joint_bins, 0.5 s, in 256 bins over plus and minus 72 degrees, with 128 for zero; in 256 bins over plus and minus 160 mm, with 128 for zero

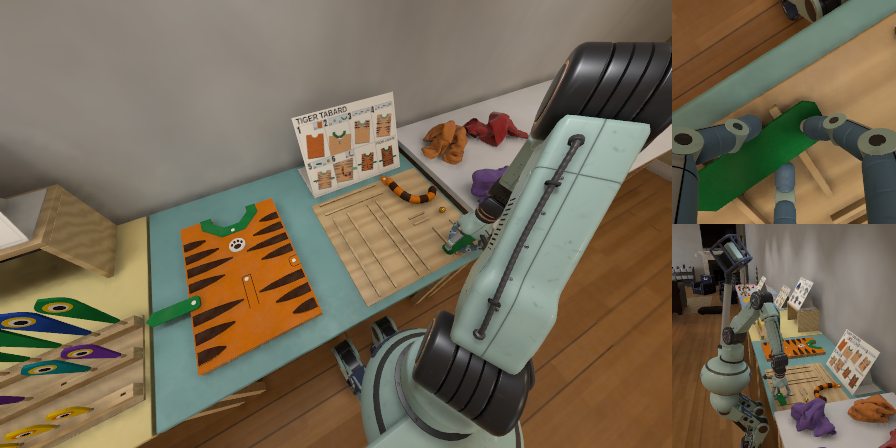R joints 62 34 115 23 37 -111, 177 -357 26, 1 17 -99, 88 47 9, 42, tips 0 -29 146, 23 13 145, -26 16 146. Torso joints 216. Base. Head -28 55. Camera 39 176 692, 50 -27 -82, -47 -88 0

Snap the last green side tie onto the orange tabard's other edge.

128 128 128 128 128 128 39 128 129 128 126 127 128 128 127 128 128 128 128 128 128 128
